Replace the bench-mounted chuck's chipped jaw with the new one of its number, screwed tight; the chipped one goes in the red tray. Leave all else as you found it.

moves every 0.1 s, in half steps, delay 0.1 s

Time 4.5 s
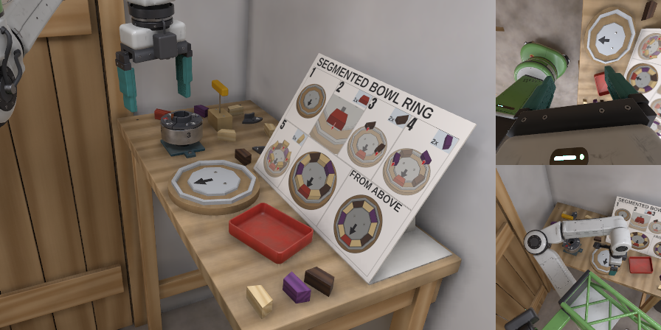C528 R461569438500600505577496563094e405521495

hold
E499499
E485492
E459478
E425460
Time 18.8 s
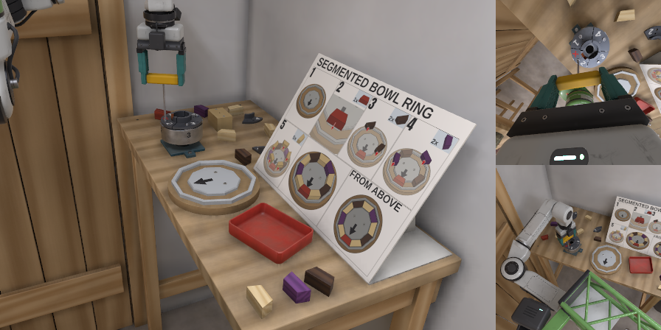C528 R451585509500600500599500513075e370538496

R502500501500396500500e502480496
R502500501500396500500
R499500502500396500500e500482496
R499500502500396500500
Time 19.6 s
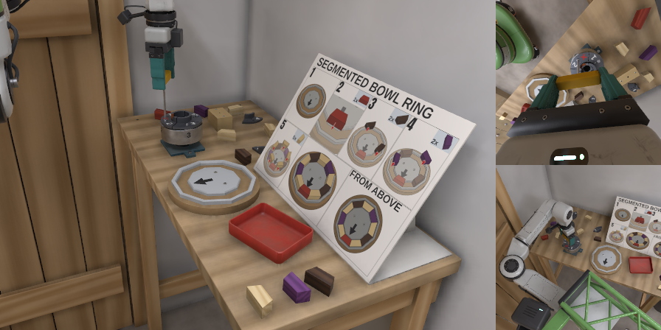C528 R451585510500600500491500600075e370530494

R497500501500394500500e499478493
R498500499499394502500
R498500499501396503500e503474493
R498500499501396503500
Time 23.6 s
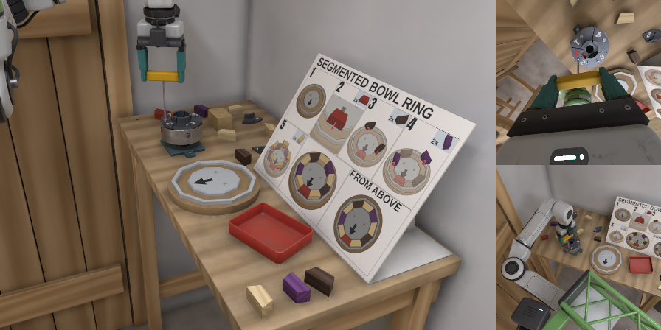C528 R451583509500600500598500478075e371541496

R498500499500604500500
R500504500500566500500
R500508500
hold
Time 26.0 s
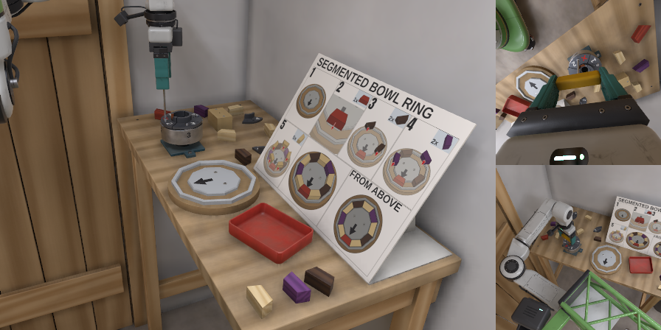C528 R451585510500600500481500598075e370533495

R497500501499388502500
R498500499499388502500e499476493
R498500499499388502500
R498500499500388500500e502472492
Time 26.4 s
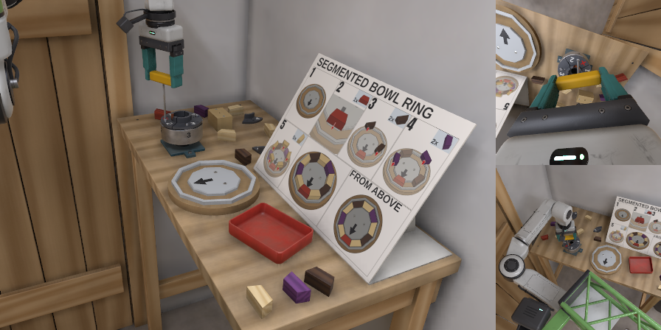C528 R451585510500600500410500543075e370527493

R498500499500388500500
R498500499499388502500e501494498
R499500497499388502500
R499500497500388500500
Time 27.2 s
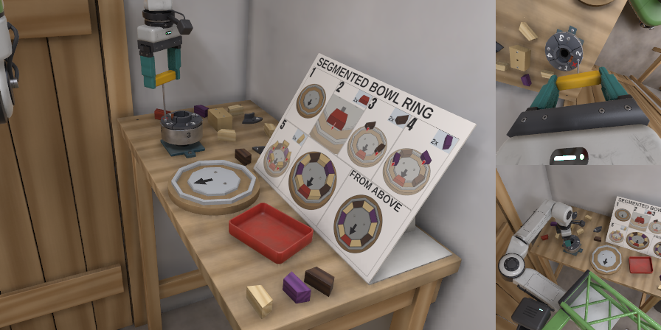C528 R450585510500600500455500411075e370524492

R500486500499484502500
R500486500499542502500
R501494503500586500500e499516506
R501500503500608500500
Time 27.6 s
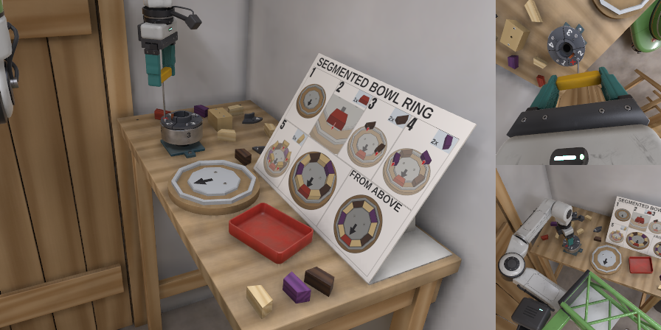C528 R450583510500600500462500408075e370524492

R502498501500612500500e500526509
R502500501500612500500
R502498501500610500500e501522507
R500500500500610500500e503512504
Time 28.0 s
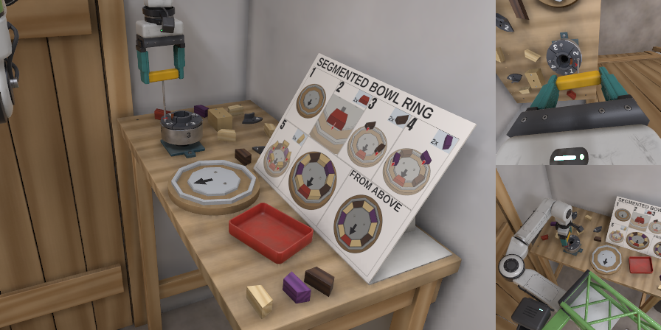C528 R450583510500600500406500465075e370530494

R502500501500612500500e502502501
R502500501500612500500
R503498499500612500500
R501500498502612501500e502518505
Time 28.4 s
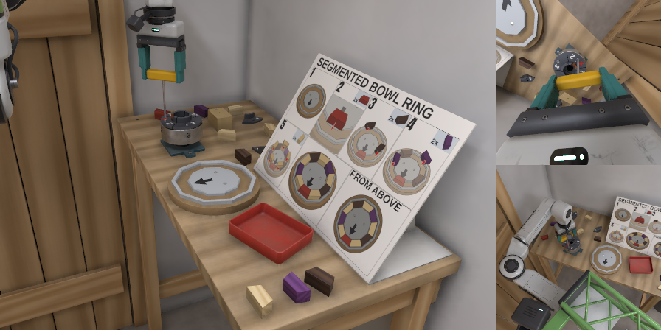C528 R451583510500600500411500545075e370533495

R501498498502612501500
R501498498500612500500e505514504
R501500498500610500500
R501500498500610500500e505516504
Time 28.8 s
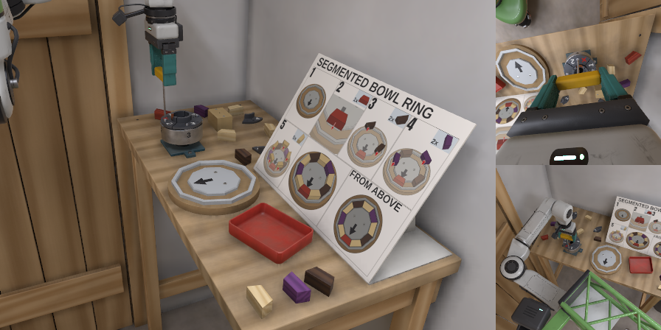C528 R451583510500600500473500596075e371537495

R501500498500612500500
R501498498500612500500e503514504
R499500497500612500500
R499498497502612501500e502502501
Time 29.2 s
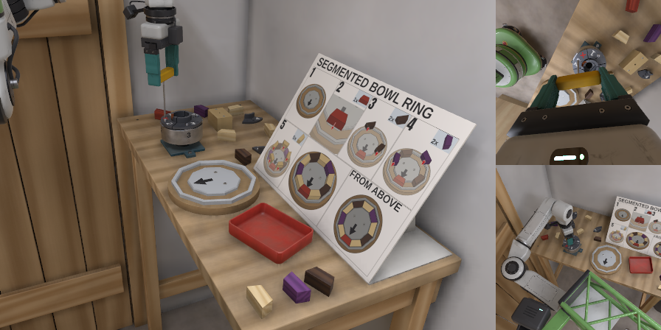C528 R451583510500600500552500585075e371540496

R499500497500612500500e495482496
R499498497500612500500
R500498500500612500500e500502500
R500500500500612500500
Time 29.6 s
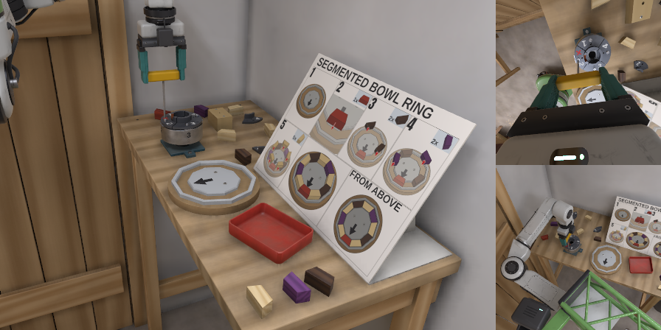C528 R451583509500600500598500519075e371539496

R498498499500612500500e496506500
R498500499500612500500e498498499
R497500501500604500500
R497504501500566500500
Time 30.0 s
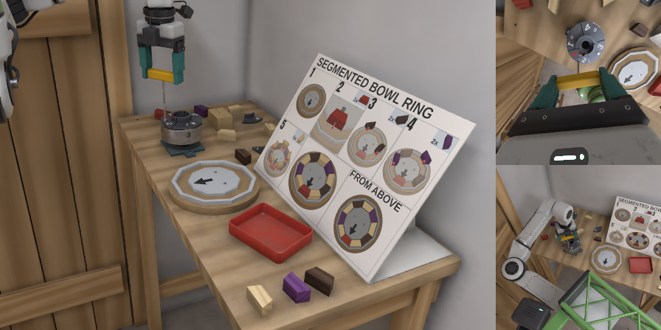C528 R451583509500600500581500441075e371540496

R500506500
R501506498500504500500
R501504498
R500502500
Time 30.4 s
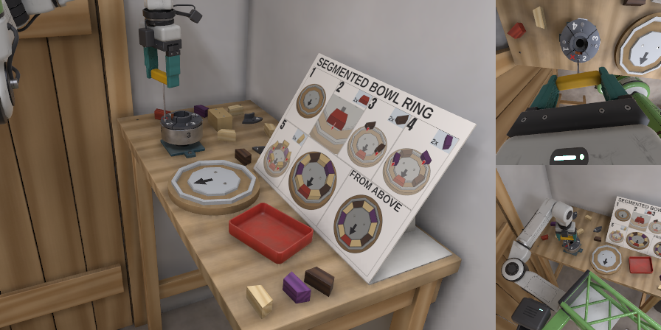C528 R450584510500600500568500426075e371542496

R500504500
hold
hold
R500500500500454500500e501486498
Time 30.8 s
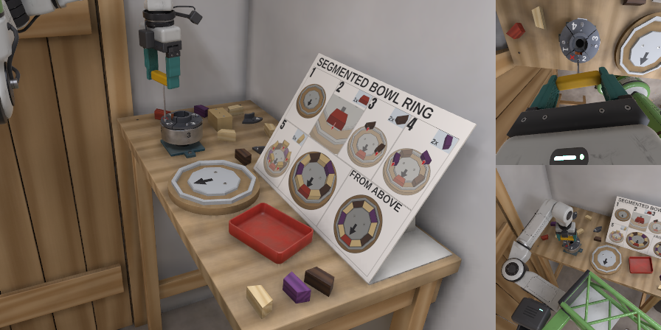C528 R450585510500600500568500426075e371542496

R500500500500408500500
R501500498500390500500e499484497
R502500501500390500500
R502500501500388500500e504482497
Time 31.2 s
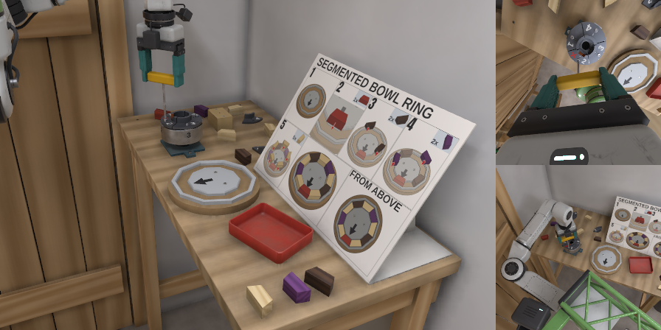C528 R451585509500600500598500481075e370539496

R502500501500388500500
R502500501502388501500e502480496
R500500500500388500500
R499500502500388500500e498480495
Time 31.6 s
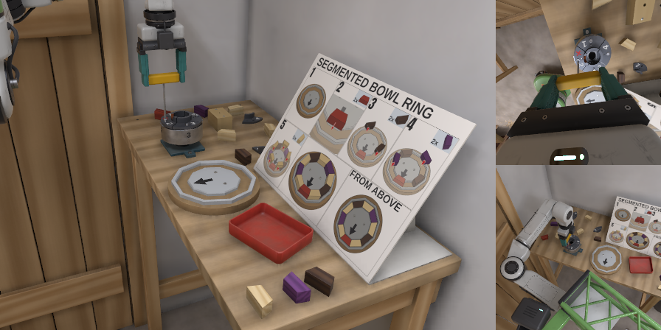C528 R451585510500600500586500550075e370536495

R499500502500388500500
R499500502499388502500e503476495
R499500502499388502500
R500500500499388502500e501474494
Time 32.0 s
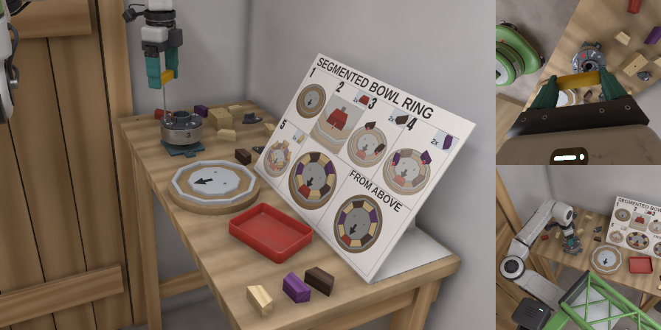C528 R451585510500600500511500599075e370531494

R500500500502388501500
R498500499500388500500e502472492
R497500501500388500500
R497500501499388502500
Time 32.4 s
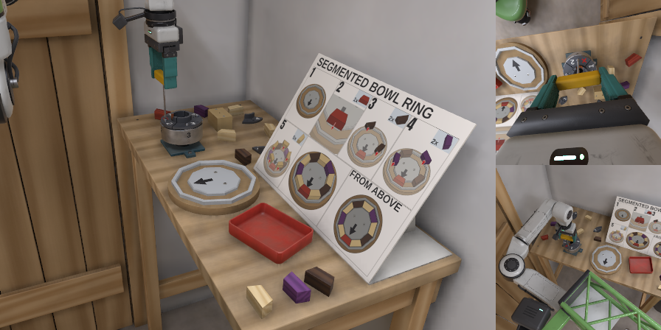C528 R451585510501600500434500575075e370526492

R498500499499390502500e503496499
R498500499499390502500
R498500499500388500500
R498500499500388500500e499504502
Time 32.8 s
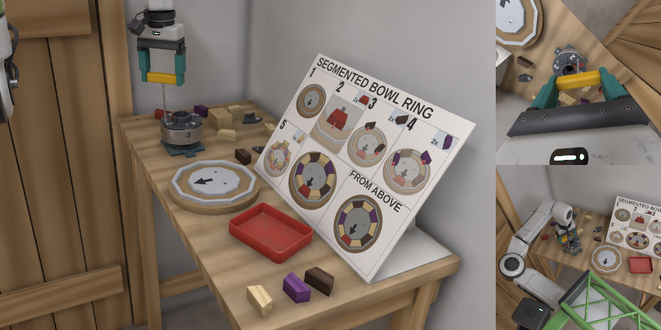C528 R451585510500600500401500513075e370525492

R498500499500388500500
R499500497500388500500
R499500497500388500500e497506501
R499500497500388500500
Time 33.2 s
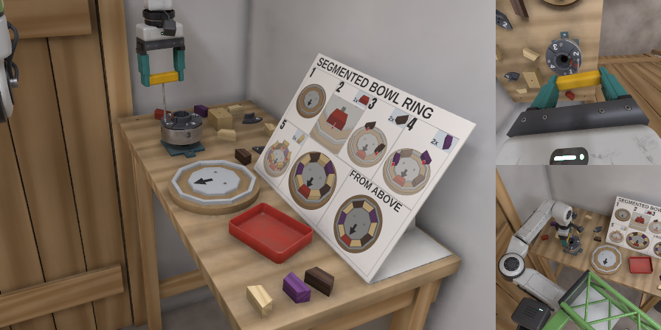C528 R450584510500600500430501428075e369524492

R501500498498396499500
R501494498500434500500
R500486500499482502500e503484495
R500486500500542500500e500498500
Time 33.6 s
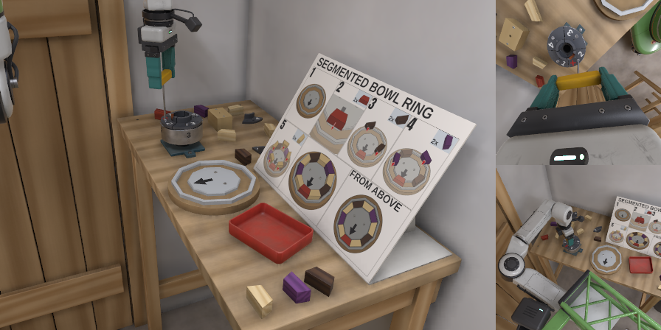C528 R450584510500600500482500402075e370523491

R500494500500588500500e499518506
R499500502500608500500
R502500501500612500500e500528509
R502498501500612500500
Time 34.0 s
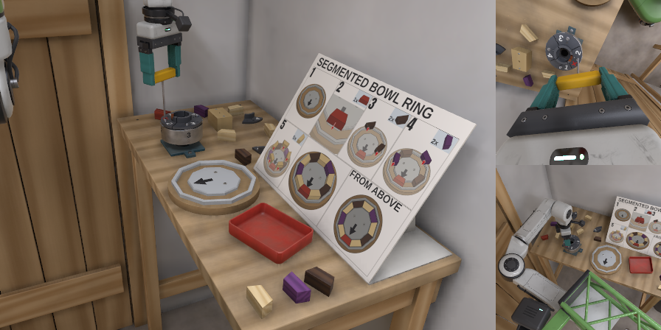C528 R450583510500600500436500423075e369526492

R502498501500612500500e503522508
R499500502500610500500e502514505
R502500501500610500500e504502502
R503500499502612501500
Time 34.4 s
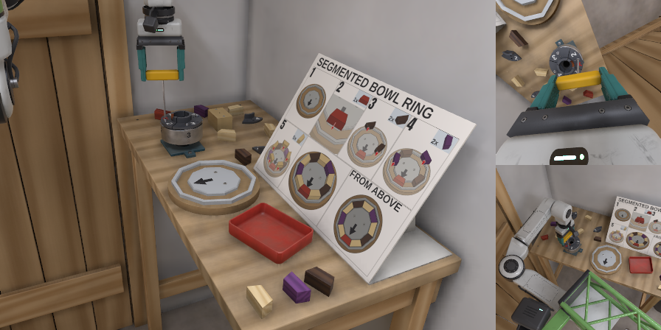C528 R450583510500600500400500505075e370530494

R503498499502612501500
R500498500500612500500e502520505
R500500500500612500500
R501500498500612500500e500518504
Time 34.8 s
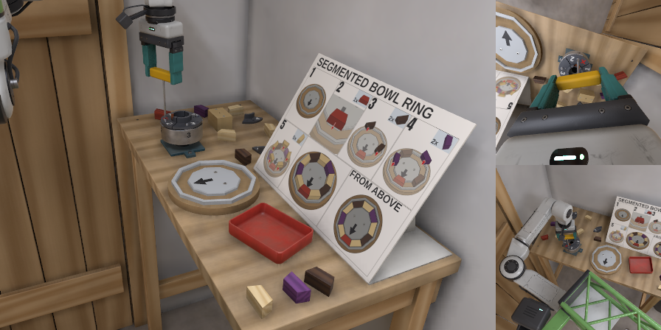C528 R451583510500600500437500577075e370535495

R501500498500612500500
R501498498502612501500e505514504
R501500498502612501500
R502498496500612500500e501512503
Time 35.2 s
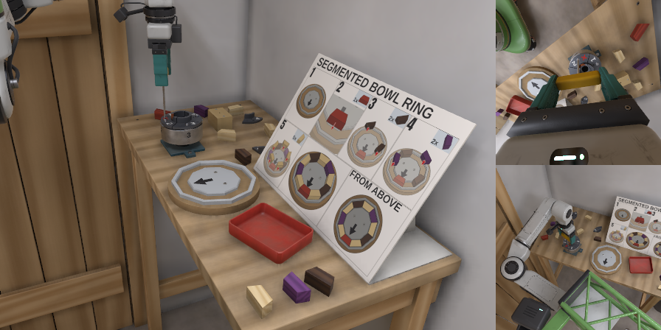C528 R451583510500600500514500599075e371539496

R501500498500610500500
R501498498500610500500e496494498
R499500497500612500500e495482496
R498498499500612500500
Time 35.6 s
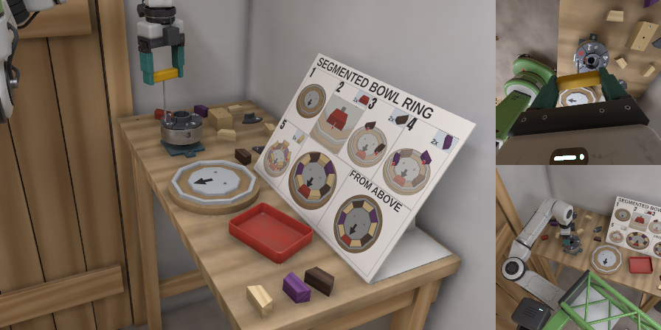C528 R451583510500600500582500557075e371538496

R498500499500612500500e497510501
R498500499500612500500
R498498499500612500500e496496498
R500498500500612500500e495482496
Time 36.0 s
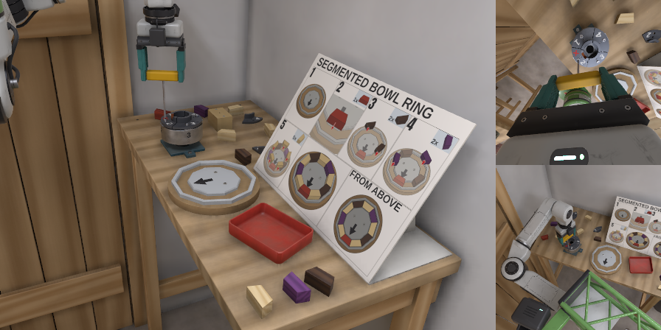C528 R451583509500600500598500478075e371540496

R498498499500604500500
R498504499500566500500
R500508500
R500506500500504500500
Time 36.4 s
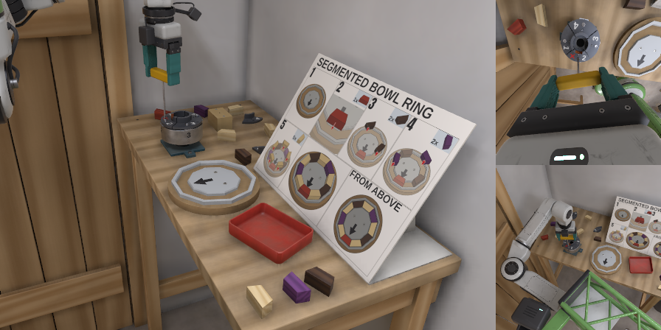C528 R450583510500600500568500427075e370540496

hold
R500502500
R500504500e498496499
hold
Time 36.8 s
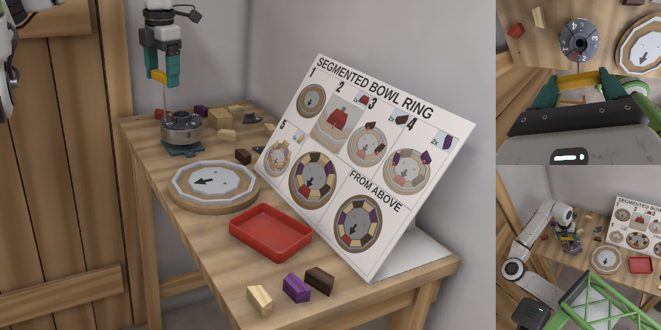C528 R450584510500600500568500426075e370540496

hold
hold
R501500498500454500500
R501500498500408500500e497486496
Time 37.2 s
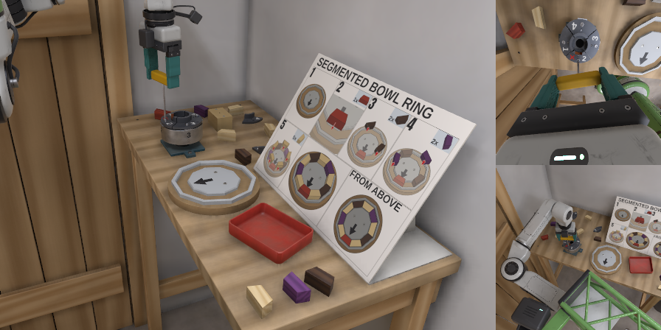C528 R450584510500600500570500429075e370540496

R501500498500390500500
R502500501500390500500e502480496
R502500501499390502500
R502500501500388500500e502480496
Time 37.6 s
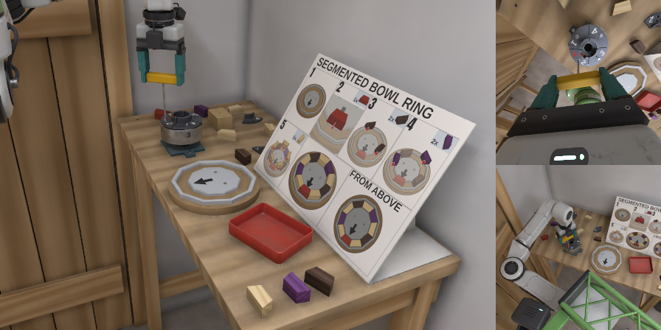C528 R451584510500600500600500501075e370536495

R500500500502388501500
R500500500500388500500e498480495
R499500502500388500500
R501500503499388502500e503476495
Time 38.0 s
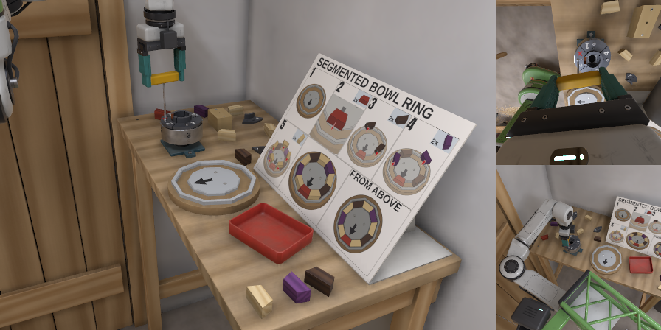C528 R451584510501600500567500574075e370532494

R501500503499388502500
R500500500501388503500e503472493
R498500499502388501500
R497500501500388500500e500474491
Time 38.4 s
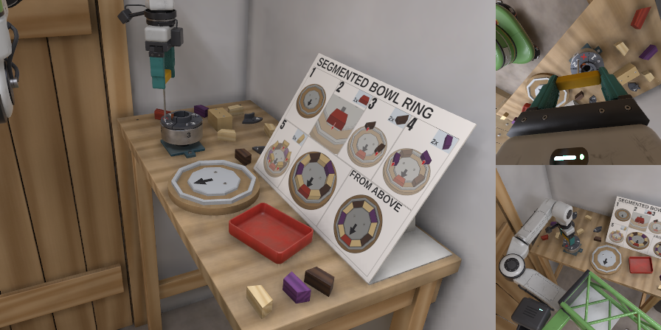C528 R451584510500600500490500600075e370527493

R497500501500388500500
R499500502499388502500e502500501
R500500500499390502500
R498500499499388502500e500500500
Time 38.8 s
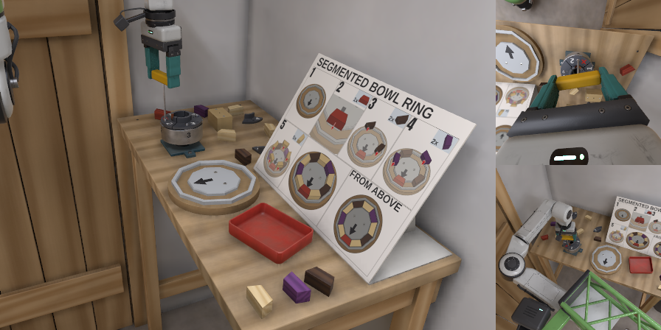C528 R451584510500600500420500560075e370525492

R498500499500388500500e498500499
R498500499500388500500
R498500499500388500500e498500499
R498500499500388500500
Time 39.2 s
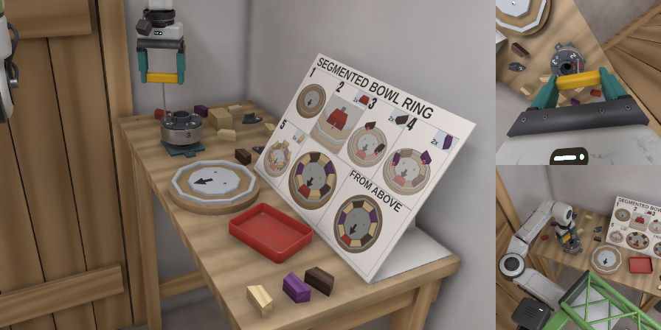C528 R451584510500600500402500482075e370524492

R498500499500388500500
R499500497500388500500e498510504
R499500497500388500500
R499498497500396500500
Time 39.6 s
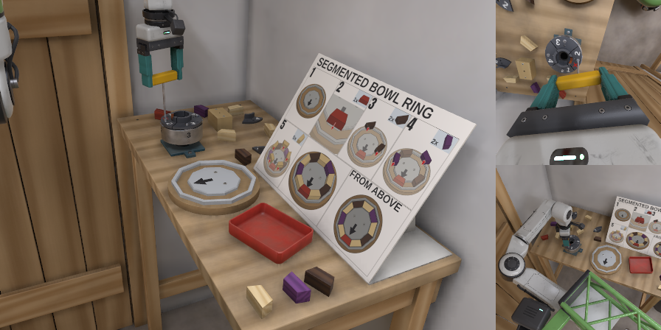C528 R450584510500600500438500421075e370524492

R501492498500434500500
R500486500499484502500
R500488500499542502500
R500496500500588500500e499518506
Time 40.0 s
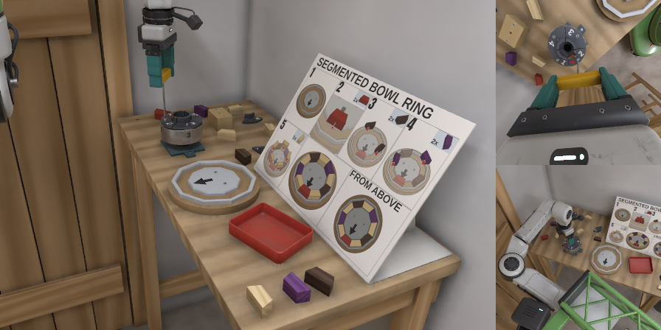C528 R450583510500600500478500403075e370524492

R499500502500608500500
R501498503500612500500e498526508
R502500501500612500500
R502498501500610500500e504518506
